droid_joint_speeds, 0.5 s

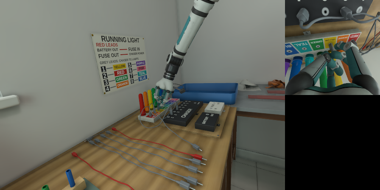R joints 20 46 94 41 31 -88, 685 -141 72, 35 23 -91, 75 51 42, 19, tips 0 29 99, 20 -6 147, 11 -8 118, 0 -10 116, -19 -6 146. Torso joints 659. Base. Camera 308 489 319, 59 -77 -24, -80 -58 -13

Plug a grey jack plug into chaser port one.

[-0.01, -0.22, 0.07, -0.34, 0.60, 0.90, 0.88, 0.000, 0.000, 0.000, 0.000, 0.000, 0.000, 0.000, 0.000, 0.000, 0.000, 0.000, 0.000, 0.000, 0.000, 0.000, 0.000, 0.000, 0.000, 0.000]
